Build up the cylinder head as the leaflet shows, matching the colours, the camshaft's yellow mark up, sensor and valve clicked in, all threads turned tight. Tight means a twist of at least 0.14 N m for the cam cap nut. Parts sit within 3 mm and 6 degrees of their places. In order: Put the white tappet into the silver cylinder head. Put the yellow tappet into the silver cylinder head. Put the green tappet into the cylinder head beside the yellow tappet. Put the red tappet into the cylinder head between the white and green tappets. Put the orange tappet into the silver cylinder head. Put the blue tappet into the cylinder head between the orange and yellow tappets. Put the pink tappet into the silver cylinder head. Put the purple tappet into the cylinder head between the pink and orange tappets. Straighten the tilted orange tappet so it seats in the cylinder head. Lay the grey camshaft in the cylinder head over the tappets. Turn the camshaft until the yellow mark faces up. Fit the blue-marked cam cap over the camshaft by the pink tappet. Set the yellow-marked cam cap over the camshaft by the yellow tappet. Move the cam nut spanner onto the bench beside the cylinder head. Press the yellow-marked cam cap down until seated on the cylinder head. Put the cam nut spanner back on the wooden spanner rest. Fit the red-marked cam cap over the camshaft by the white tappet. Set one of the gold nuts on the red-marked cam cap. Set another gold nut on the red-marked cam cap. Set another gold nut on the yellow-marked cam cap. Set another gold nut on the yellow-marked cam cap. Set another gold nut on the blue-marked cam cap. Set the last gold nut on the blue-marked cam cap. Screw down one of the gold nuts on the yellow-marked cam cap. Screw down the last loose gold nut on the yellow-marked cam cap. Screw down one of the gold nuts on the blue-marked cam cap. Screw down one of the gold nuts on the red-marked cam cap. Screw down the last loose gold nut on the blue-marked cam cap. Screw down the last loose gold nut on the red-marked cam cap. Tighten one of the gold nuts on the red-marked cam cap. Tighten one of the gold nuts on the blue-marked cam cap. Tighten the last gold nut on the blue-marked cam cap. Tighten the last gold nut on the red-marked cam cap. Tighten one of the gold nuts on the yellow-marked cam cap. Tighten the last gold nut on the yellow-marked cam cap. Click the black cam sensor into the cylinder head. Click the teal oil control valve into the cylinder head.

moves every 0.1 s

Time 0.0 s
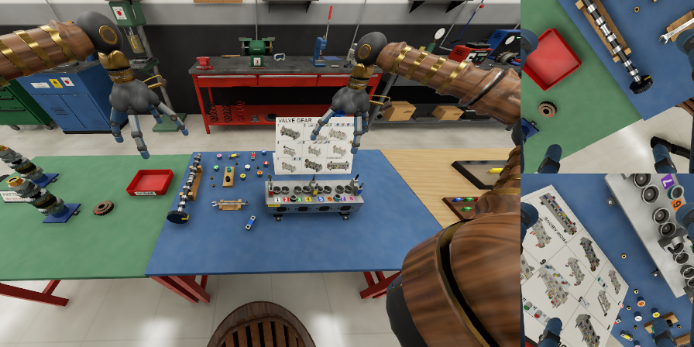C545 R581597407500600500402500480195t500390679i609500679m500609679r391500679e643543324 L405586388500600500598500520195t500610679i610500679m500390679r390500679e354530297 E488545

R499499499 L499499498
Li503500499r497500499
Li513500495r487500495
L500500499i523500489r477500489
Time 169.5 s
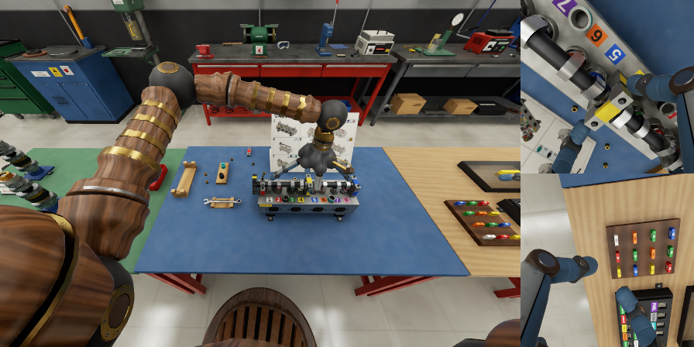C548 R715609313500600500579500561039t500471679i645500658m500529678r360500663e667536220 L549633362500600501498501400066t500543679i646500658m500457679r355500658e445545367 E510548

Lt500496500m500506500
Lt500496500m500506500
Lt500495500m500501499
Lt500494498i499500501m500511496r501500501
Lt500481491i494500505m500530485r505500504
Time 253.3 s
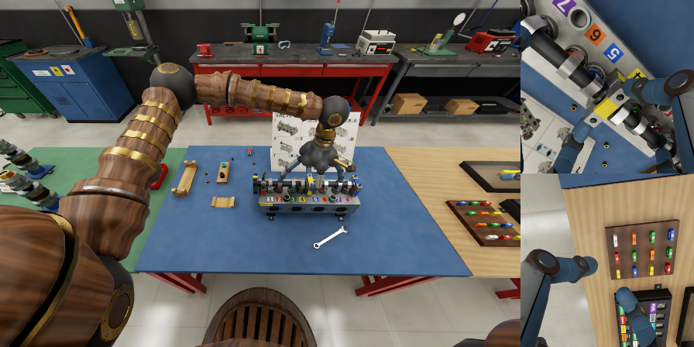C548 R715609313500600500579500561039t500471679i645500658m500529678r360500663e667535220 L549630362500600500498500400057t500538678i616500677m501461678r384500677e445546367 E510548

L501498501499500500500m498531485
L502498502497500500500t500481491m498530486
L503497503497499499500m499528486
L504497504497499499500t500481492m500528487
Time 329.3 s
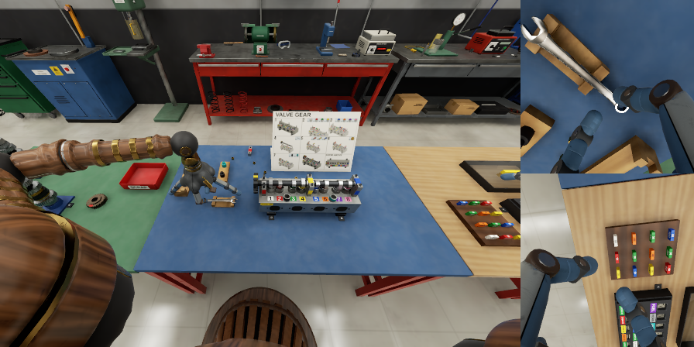C548 R716608313500600500579500561039t500471679i645500658m500529678r360500663e667535220 L441658363500600500498500400026t500523679i646500657m500478679r354500658e348571317 E510548

L498510498
L498512498
L498513499
L499512499
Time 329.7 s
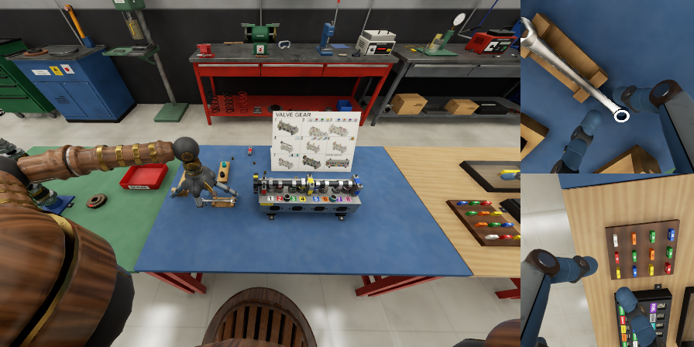C548 R716608313500600500579500561039t500471679i645500658m500529678r360500663e667535220 L440663363500600500498500400026t500523679i646500657m500477679r354500657e348575317 E510548

L499510500
L499507499
hold
hold
hold
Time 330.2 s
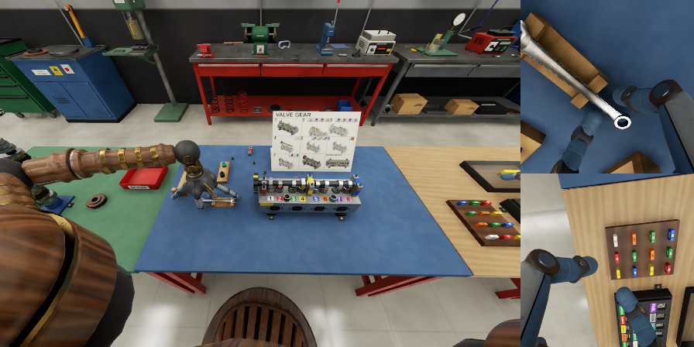C548 R716608313500600500579500561039t500471679i645500658m500529678r360500663e667535220 L440666363500600500498500400026t500523679i646500657m500477679r354500657e348577317 E510548

Lt500496500m500505500
L499499500
Lt500496500m500506499
Lt500496500m500506499
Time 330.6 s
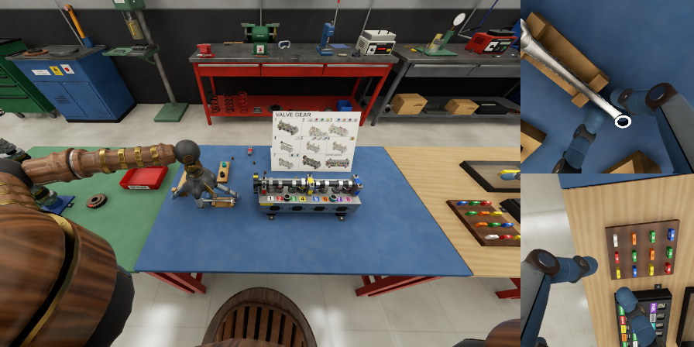C548 R716608313500600500579500561039t500471679i645500658m500529678r360500663e667535220 L440666363500600500498500400016t500519679i646500657m500483679r354500657e348577317 E510548

Lt500496500m500505500
Lt500496500m500505500
Lt500495500m500505500
Lt500498498m500505497r501500500
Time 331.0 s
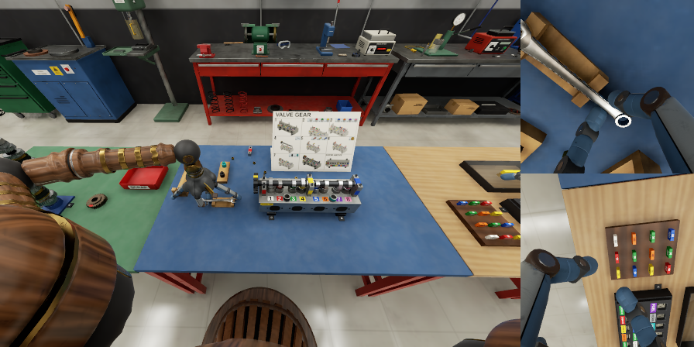C548 R716608313500600500579500561039t500471679i645500658m500529678r360500663e667535220 L440666363500600500498500400009t500515680i646500657m500486680r354500657e348577317 E510548

Lt500491494i495500504m500516490r504500503
Lt500484489i492500506m500526482r507500506
Lt500481488i492500506m500527481r508500506
Lt500481488i492500506r508500506
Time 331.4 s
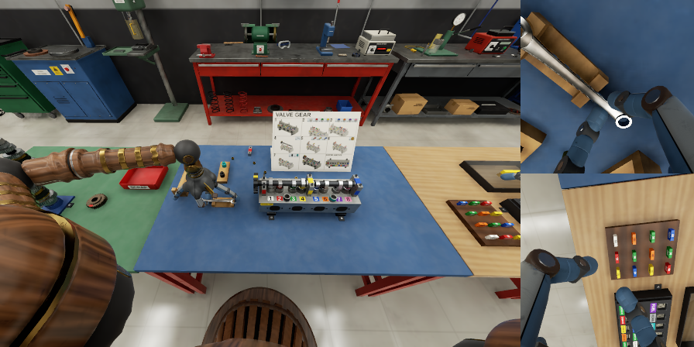C548 R716608313500600500579500561039t500471679i645500658m500529678r360500663e667535220 L440666363500600500498500400006t500514678i638500663m500488678r362500664e348577317 E510548

Li492500506r508500506
Li492500505r508500505
L499498500i492500505r508500505
L499496500i492500505r508500505
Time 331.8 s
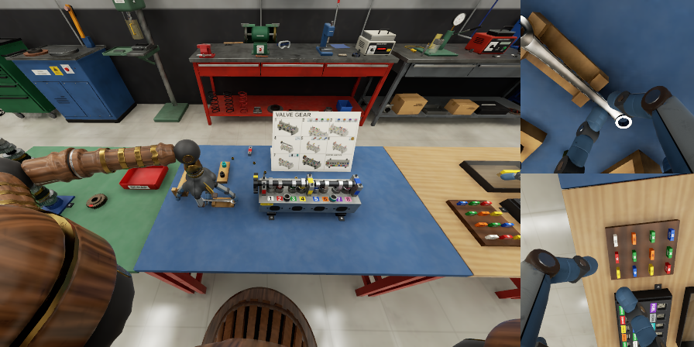C548 R716608313500600500579500561039t500471679i645500658m500529678r360500663e667535220 L440665363500600500498500400006t500514678i629500669m500488678r371500670e348577317 E510548

L499493499i493500504r508500505
L499490499i493500504r509500505
L499488499i493500504r509500504
L499488499e500489502
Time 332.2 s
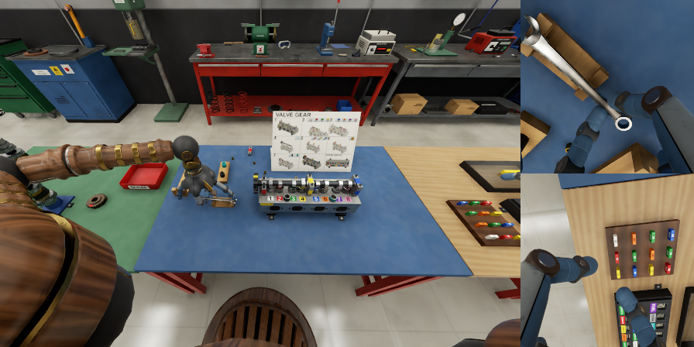C548 R716608313500600500579500561039t500471679i645500658m500529678r360500663e667535220 L440661363500600500498500400006t500514678i620500674m500488678r382500676e348575317 E510548

L499489499i494500503r504500502e502491503
L499491499
L499494499
hold
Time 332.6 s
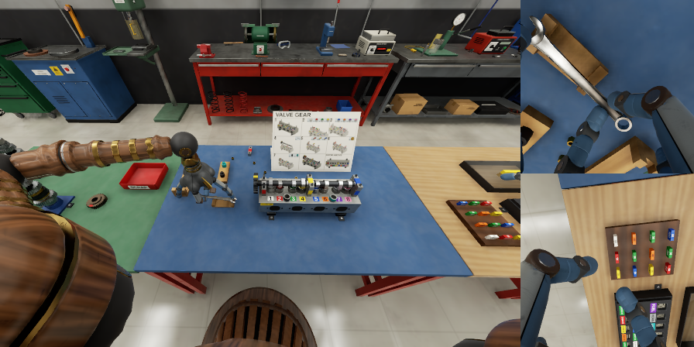C548 R716608313500600500579500561039t500471679i645500658m500529678r360500663e667535220 L440658363500600500498500400006t500514678i616500677m500488678r384500677e348572317 E510548

hold
L499499500
hold
hold
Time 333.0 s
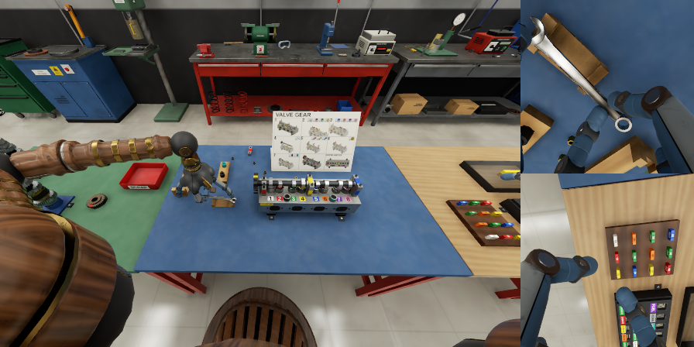C548 R716608313500600500579500561039t500471679i645500658m500529678r360500663e667535220 L440658363500600500498500400006t500514678i616500677m500488678r384500677e348572317 E510548

L498497499
L498495499
L498493499
L498491499
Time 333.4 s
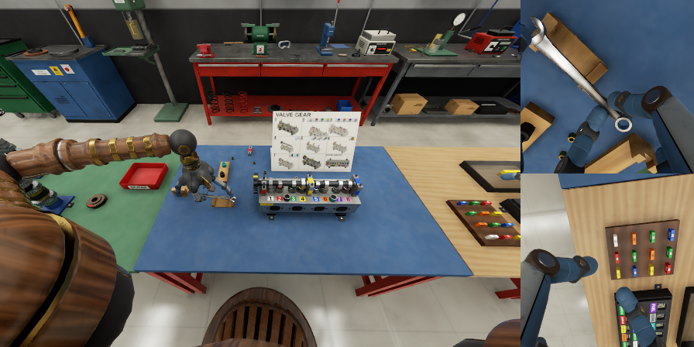C548 R716608313500600500579500561039t500471679i645500658m500529678r360500663e667535220 L440655363500600500498500400006t500514678i616500677m500488678r384500677e347571317 E510548

L498491499
L497491499
L497492499
L498494499
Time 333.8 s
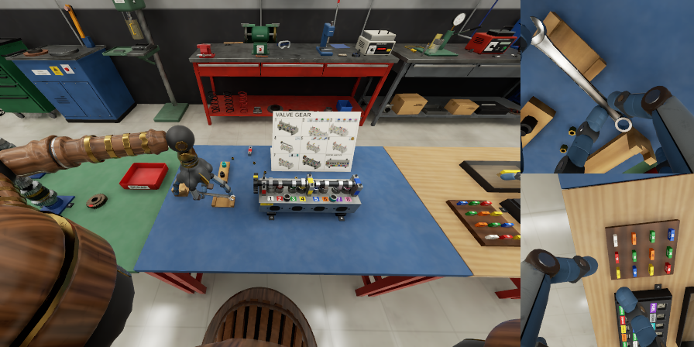C548 R716608313500600500579500561039t500471679i645500658m500529678r360500663e667535220 L439652363500600500498500400006t500514678i616500677m500488678r384500677e347569316 E510548

L499497500
hold
L499499499
hold
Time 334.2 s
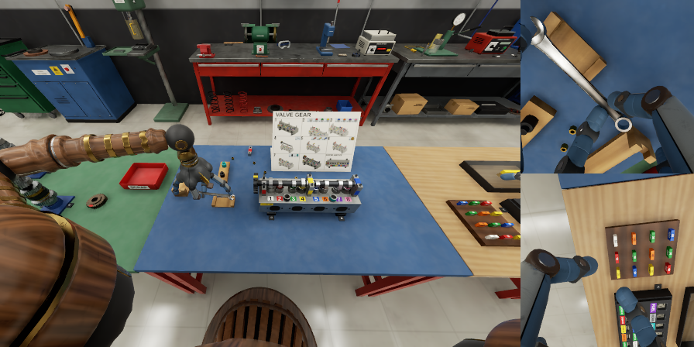C548 R716608313500600500579500561039t500471679i645500658m500529678r360500663e667535220 L439651363500600500498500400006t500514678i616500677m500488678r384500677e347568316 E510548

hold
L497500497
L495500494
L492500490
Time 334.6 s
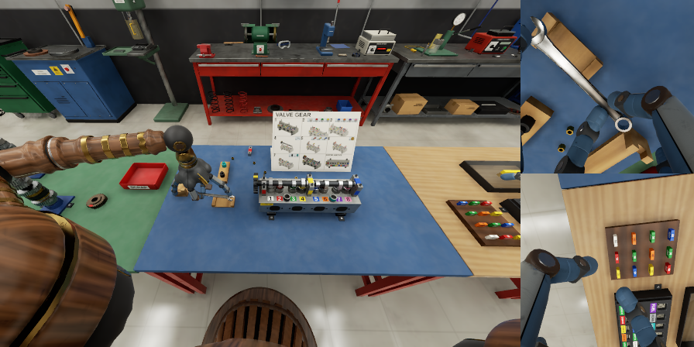C548 R716608313500600500579500561039t500471679i645500658m500529678r360500663e667535220 L438652361500600500498500400006t500514678i616500677m500488678r384500677e346568314 E510548

L490501488
L489501486e493498487
L488501484e492495485
L487501483
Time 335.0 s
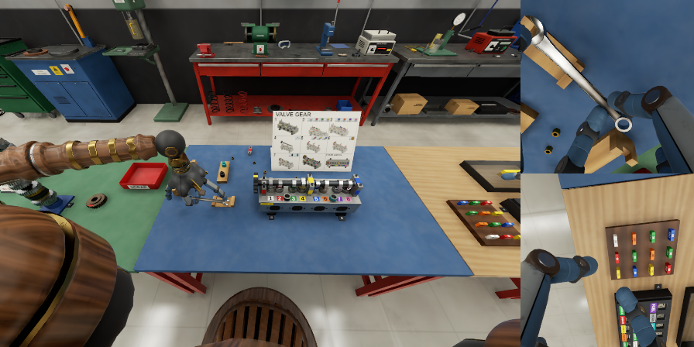C548 R716608313500600500579500561039t500471679i645500658m500529678r360500663e667535220 L434652355500600500498500400006t500514678i616500677m500488678r384500677e342567308 E510548

L488502484
L490508489
L492514493
L494515495
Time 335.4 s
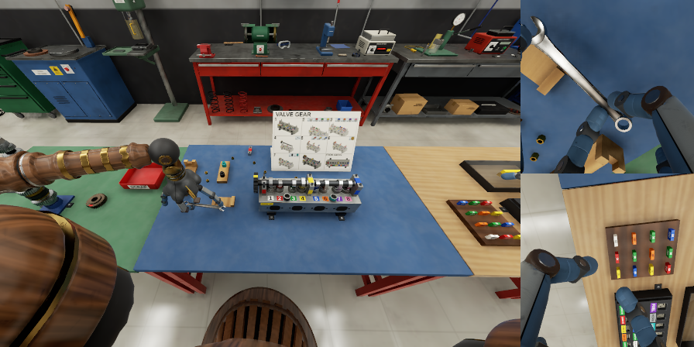C548 R716607313500600500579500561039t500471679i645500658m500529678r360500663e668535221 L430656351500600500498500400006t500514678i616500677m500488678r384500677e339569302 E510548

L495513496
L496511497500499500500
L497507497
L498503498500500500500
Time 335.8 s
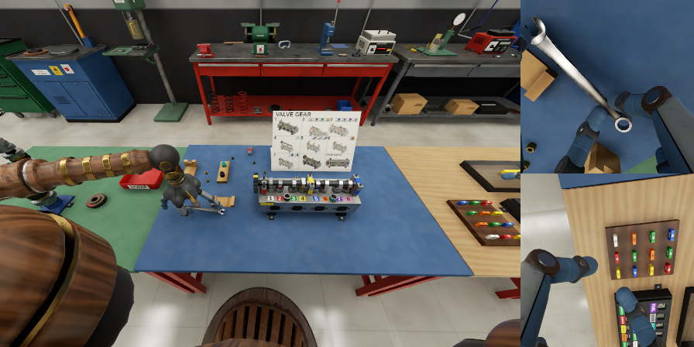C548 R716607313500600500579500561039t500471679i645500658m500529678r360500663e668535221 L429660350500600500499500400006t500514678i616500677m500488678r384500677e339572300 E510548

L499501499
hold
hold
Lt500484490m499523485
Lt500487492m499517489r501500500
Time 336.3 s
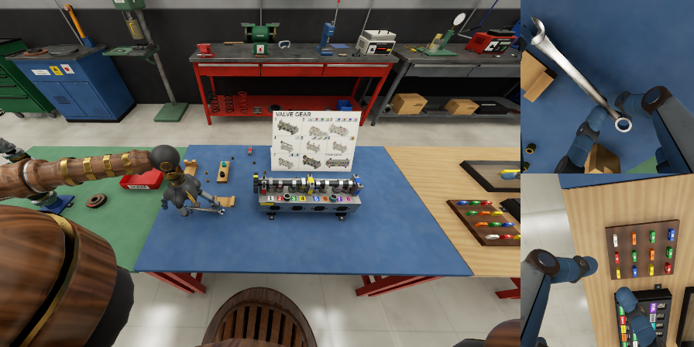C548 R716607313500600500579500561039t500471679i645500658m500529678r360500663e667535221 L429661350500600500499500400006t500514678i616500677m500488678r384500677e339572300 E510548

Lt500490494m499514492
Lt500492496m500511494
Lt500493496m500509495
L499499499t500494497m500508496r499500500
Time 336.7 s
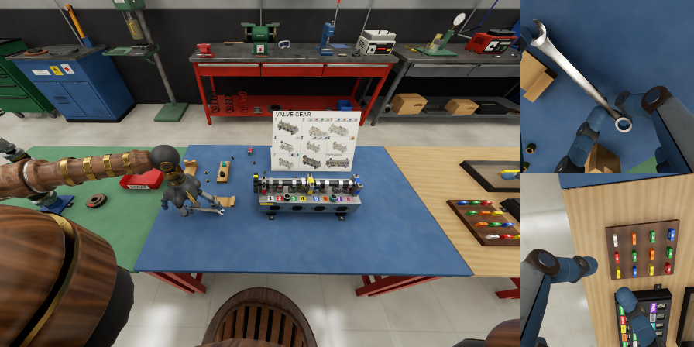C548 R716607313500600500579500561039t500471679i645500658m500529678r360500663e668535221 L429660350500600500499500400007t500515678i616500677m500487678r385500677e339572300 E510548

L499497499t500494497m500507496
L500495499t500495497m500507496r499500500
L501493499t500495498i502500499m500506497r498500499
L501492500t500496498i504500499r496500498
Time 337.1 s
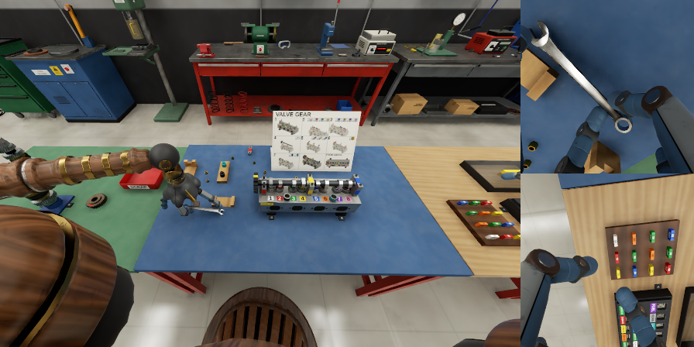C548 R716607313500600500579500561039t500471679i645500658m500529678r360500663e668535221 L429659350500600500499500400008t500515678i616500677m500487679r384500677e339571300 E510548

L501492500i505500498r495500498
L501492499i504500498m501506497r495500498
L501492499i503500498r496500498
L501492499i503500498r497500498
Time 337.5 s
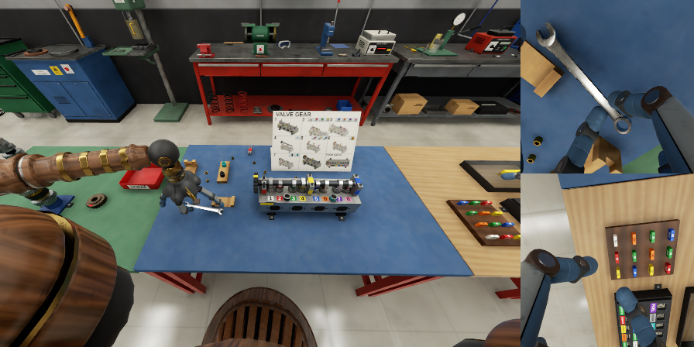C548 R716607313500600500579500561039t500471679i645500658m500529678r360500663e667535221 L430655350500600500499500400008t500515678i621500674m500487679r378500674e339569301 E510548

L501493499i503500498r497500498
L501494499i503500499m500505497e501494503
Li502500499r498500499
hold
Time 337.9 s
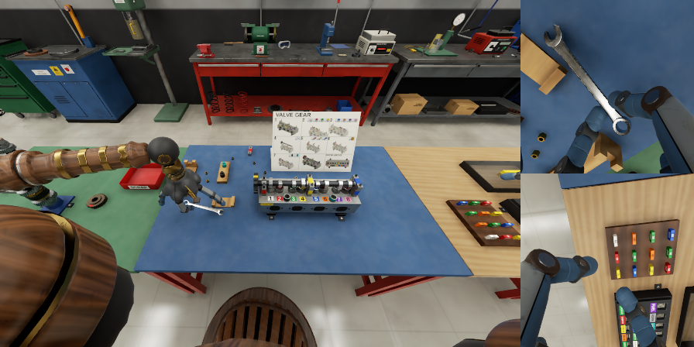C548 R716608313500600500579500561039t500471679i645500658m500529678r360500663e668535221 L431653350500600500499500400009t500515678i625500672m500486679r375500673e339568302 E510548

hold
hold
L499497499
L500494499
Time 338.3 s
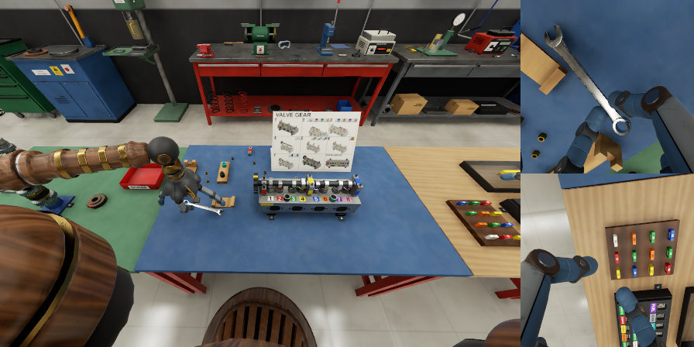C548 R716608313500600500579500561039t500471679i645500658m500529678r360500663e668535220 L431653350500600500499500400009t500515678i625500672m500486679r375500672e339568302 E510548

L501492500
L501491500
L501491499
L501491499
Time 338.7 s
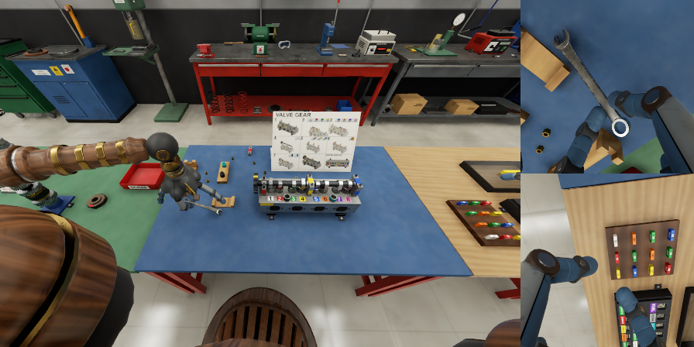C548 R716608313500600500579500561039t500471679i645500658m500529678r360500663e668535220 L432649350500600500499500400009t500515678i625500672m500486679r375500672e340566302 E510548

L501491499
L501490499
L502490499
L501491500
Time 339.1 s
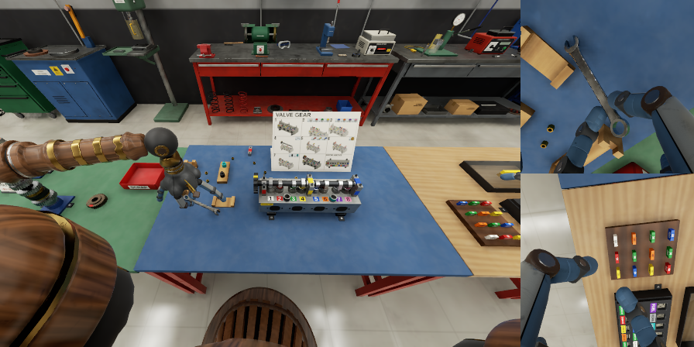C548 R716608313500600500579500561039t500471679i645500658m500529678r360500663e668535221 L433645350500600500499500400009t500515678i625500672m500486679r375500672e340564303 E510548

L501491500
L501491499
L501492499
L500494500
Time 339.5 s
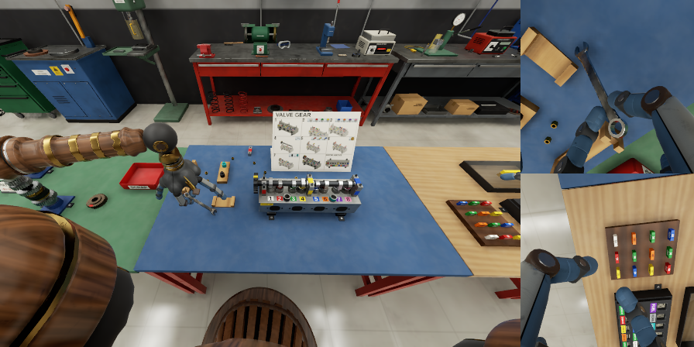C548 R716608313500600500579500561039t500471679i645500658m500529678r360500663e668535221 L433642350500600500499500400009t500515678i625500672m500486679r375500672e340562304 E510548

L500496500
hold
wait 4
L499500499
hold
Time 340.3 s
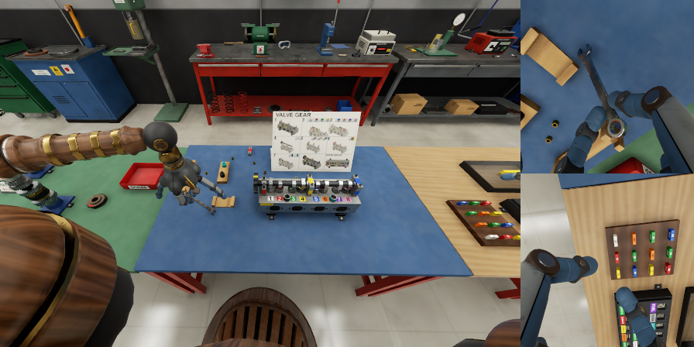C548 R716608313500600500579500561039t500471679i645500658m500529678r360500663e668535220 L434641350500600500499500400008t500515678i625500672m500486679r375500672e340561304 E510548

hold
L498497499
L498494500e500494500
L498492501e501492501
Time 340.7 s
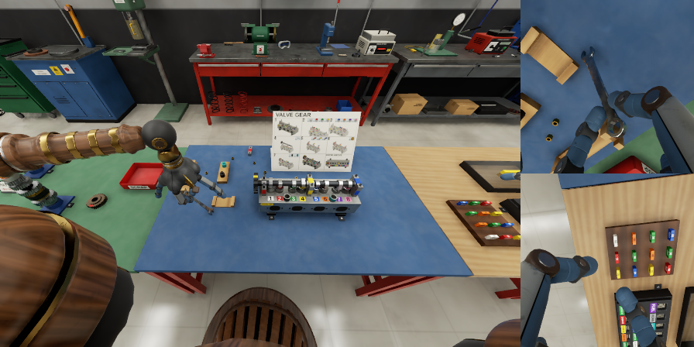C548 R716608313500600500579500561039t500471679i645500658m500529678r360500663e668535220 L433639350500600500499500400008t500515678i625500672m500486679r375500672e340560304 E510548

L498491501
L498489501t500499499i501500499m500505497r499500500
L497490502m500502499
L496494504t500502503i521500485m500497503r480500485
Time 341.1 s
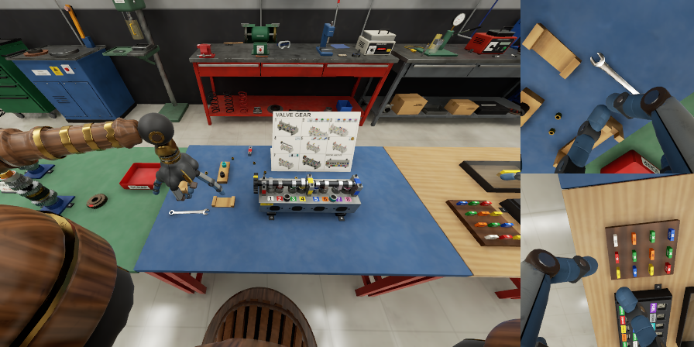C548 R716608313500600500579500561039t500471679i645500658m500529678r360500663e668535221 L433635351500600500499500400000t500512677i626500671m500492676r373500672e340557303 E510548

L496498507t500499502m500499503
L496499509r484500488
L496499510t500495500m500504500
L495499510t500495500m500504500
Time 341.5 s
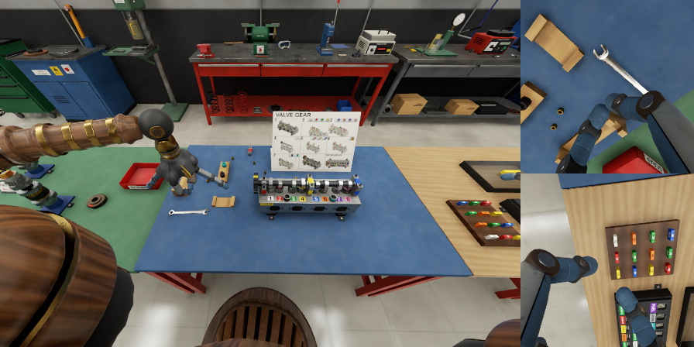C548 R716608313500600500579500561039t500471679i645500658m500529678r360500663e668535220 L431635356500600500499500400000t500510679i646500658m500491679r353500657e341557304 E510548

L496499507
Lt500497498i499500501m500505497r501500501
Lt500496497i494500505m500507496r504500503
Lt500496498r505500504
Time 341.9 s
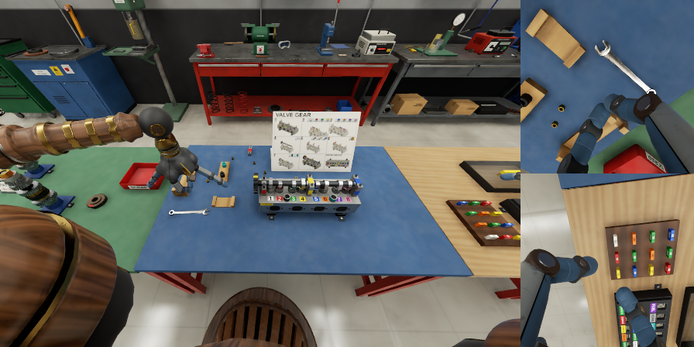C548 R716608313500600500579500561039t500471679i645500658m500529678r360500663e668535220 L431635357500600500499500400000t500508679i643500660m500493679r357500660e341557304 E510548

Lt500509504m500493503r503500503
Lt500534510i501500500m500461511r499500499
Lt500576508i504500497m500423508r497500497
Lt500583498i505500496m499412498r496500497
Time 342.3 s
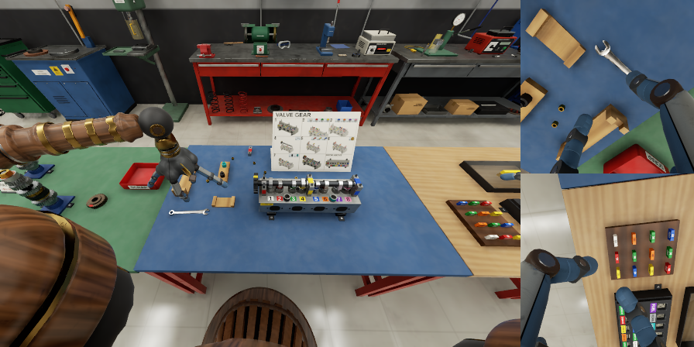C548 R716608313500600500579500561039t500471679i645500658m500529678r360500663e668535220 L431635357500600500499500400101t500563690i643500660m501442690r356500659e341557304 E510548

Lt500562491m499438492
Lt500531491
Lt500512495m500484494
Lt500505498
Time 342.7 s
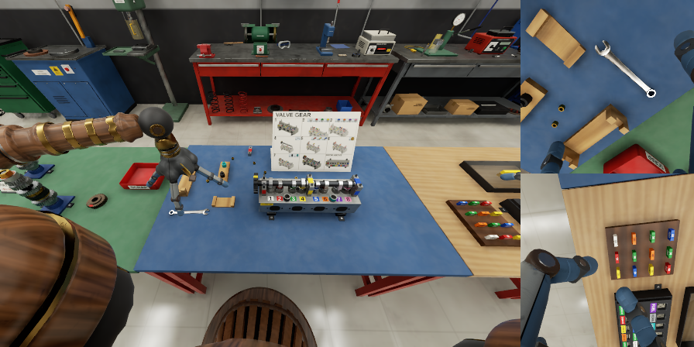C548 R716608313500600500579500561039t500471679i645500658m500529678r360500663e668535220 L431635357500600500499500400195t500608680i646500658m500394681r354500657e341557304 E510548

hold
Lm500498499
Lt500485500m500505500
L498501499t500487500m500511500
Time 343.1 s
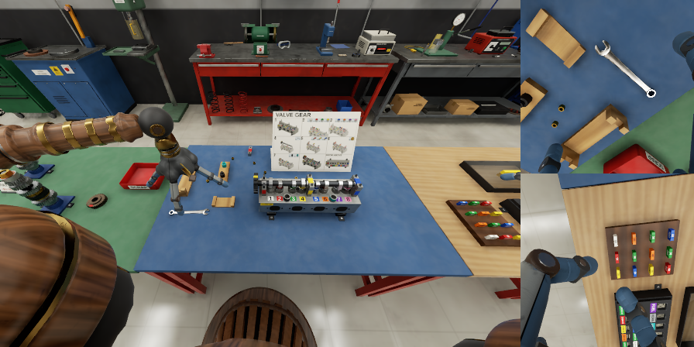C548 R716608313500600500579500561039t500471679i645500658m500529678r360500663e668535220 L431635357500600500499500400187t500601680i646500658m500394680r354500657e341557304 E510548

L498502498t500489499m500511499
L497504498t500495499m500510499
L497505497t500495500m500511500
L496506497t500495500m500512500
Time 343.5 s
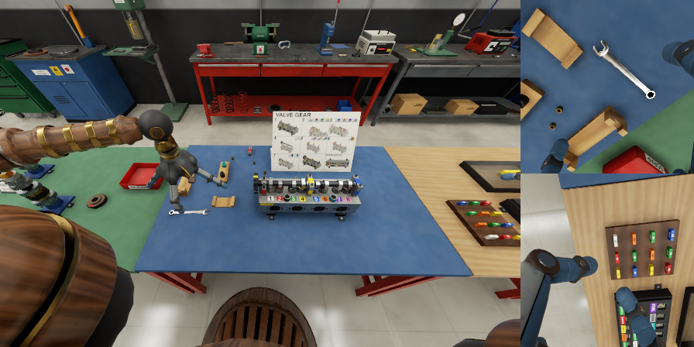C548 R716608313500600500579500561039t500471679i645500658m500529678r360500663e668535220 L430637356500600500499500400164t500592679i646500658m500409679r354500657e340559303 E510548

L496507496500499500500t500495500m500512500
L495508496t500493500m500512500
L495509496t500493500m500512500
L495509496t500492500m500512500
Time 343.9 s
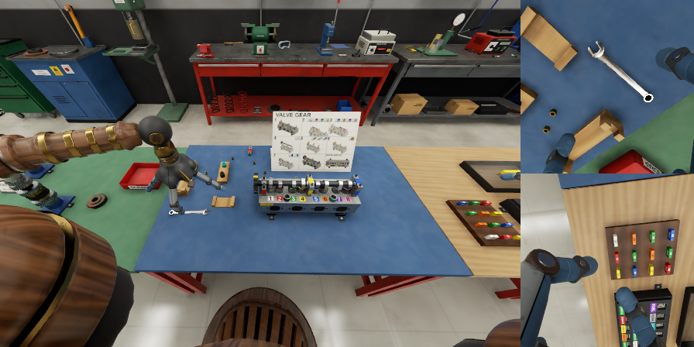C548 R716608313500600500579500561039t500471679i645500658m500529678r360500663e668535220 L428641355500600500500500400140t500584679i646500658m500424679r354500657e339561302 E510548

L494510495500499500500t500492500m500512500
L494510495t500492500m500512500
L495510495t500492500m500512500
L495510495500499500500t500492500m500512500
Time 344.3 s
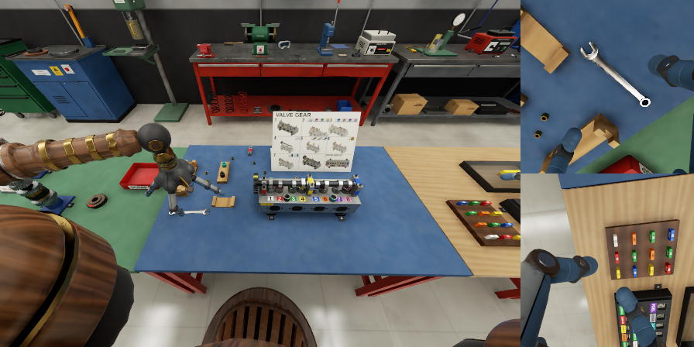C548 R716608313500600500579500561039t500471679i645500658m500529678r360500663e668535221 L426645353500600500501500400116t500574679i646500658m500438679r354500657e338564299 E510548

L495510495t500491500m500512500
L494510496t500489500m500512500
L494509496t500488500m500512498
L495509496500499500500t500488500m500512493e497502496
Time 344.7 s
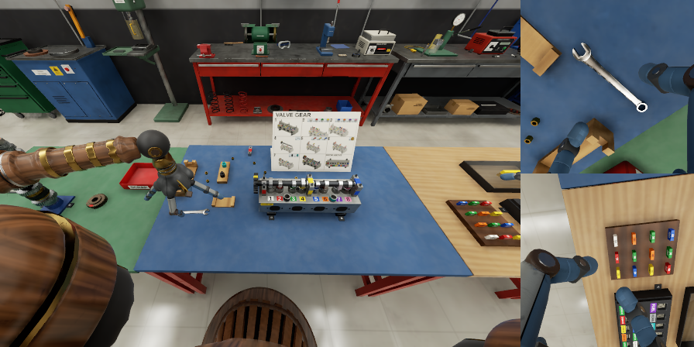C548 R716608313500600500579500561039t500471679i645500658m500529678r360500663e668535221 L424650352500600499502499400088t500560679i646500658m500453678r354500657e337566296 E510548

L496508496t500488500m500511490
L496507496t500488500m500511487
L496506497t500487495m500512491
L496505497t500487489m500512494
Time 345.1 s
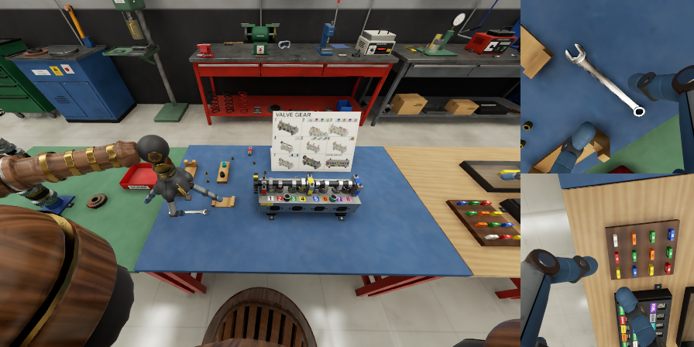C548 R716608313500600500579500561039t500471679i645500658m500529678r360500663e668535221 L423653351500600499502499400057t500544676i646500658m500468664r354500657e337567295 E510548

L497504498t500489487m500511498
L498502498501499500500t500489489m500507499
L499503499t500490494m500505500
L499506499
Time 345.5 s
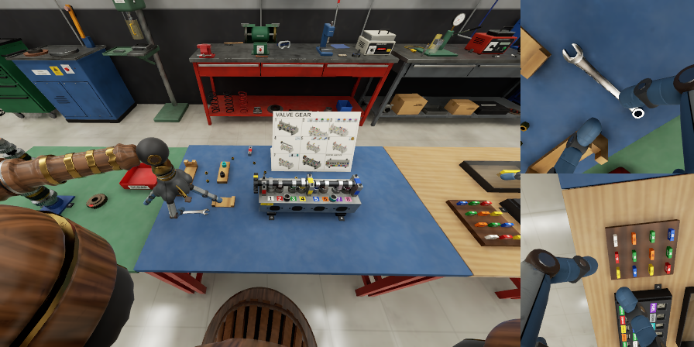C548 R716608313500600500579500561039t500471679i645500658m500529678r360500663e668535221 L423654350500600500503500400033t500530663i646500658m500477663r354500657e336568294 E510548

L499510499t500495499
L499513499t500496500
L499515500t500496500
L499516499t500498500
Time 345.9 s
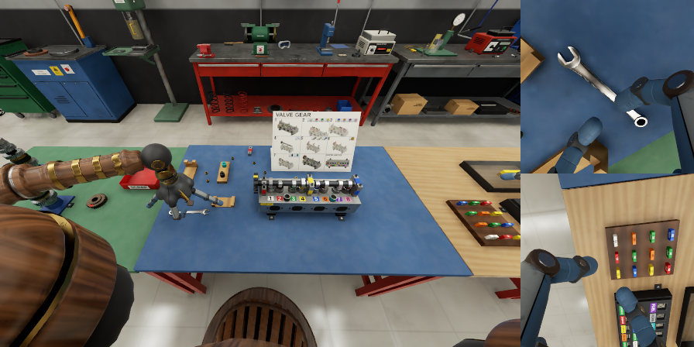C548 R716608313500600500579500561039t500471679i645500658m500529678r360500663e668535221 L422660350500600500503500400027t500524663i646500658m500478663r354500657e336572294 E510548

L499516499t500497498i499500501m500505497r502500502
L499515499t500498500i500500499m500501500r500499500
L499513499t500497499i499500501m500504498r501500501e501505502
L499510499t500499501i501500499m500498501r500500499
